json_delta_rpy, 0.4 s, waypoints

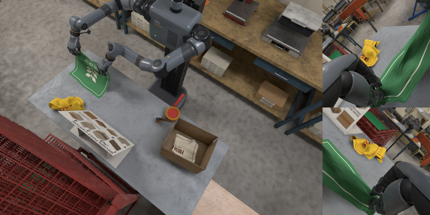R 447 -546 147, 4 1 -100, 97 23 5, 0, tips 16 36 124, 24 49 124, 6 49 125, -13 48 121. L 447 -289 145, 4 1 -100, -92 39 -3, 0, tips 17 -39 124, 24 -54 125, 6 -52 126, -13 -48 121. Base. Camera 907 447 1299, -37 -19 -91, -58 81 7

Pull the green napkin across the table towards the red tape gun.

{"right": {"position": {"x": 22.9, "y": 13.6, "z": 53.2}, "rotation": {"roll": 0.3, "pitch": -2.0, "yaw": 0.0}, "thumb": {"thumb_x": 4.2, "thumb_y": 29.0, "thumb_z": -12.5}, "index": {"index_x": -1.0, "index_y": -16.3, "index_z": -7.9}, "middle": {"middle_x": 0.0, "middle_y": -9.3, "middle_z": -4.8}, "ring": {"ring_x": 0.5, "ring_y": 0.0, "ring_z": 0.0}}, "left": {"position": {"x": 24.7, "y": 15.7, "z": 53.7}, "rotation": {"roll": 0.1, "pitch": -1.8, "yaw": -0.1}, "thumb": {"thumb_x": 4.1, "thumb_y": -28.1, "thumb_z": -12.5}, "index": {"index_x": -1.0, "index_y": 17.1, "index_z": -7.7}, "middle": {"middle_x": 0.0, "middle_y": 10.1, "middle_z": -5.1}, "ring": {"ring_x": 0.5, "ring_y": 0.1, "ring_z": -0.1}}, "base": {"forward": -0.2, "left": 0.0, "turn_left": 0.0}}
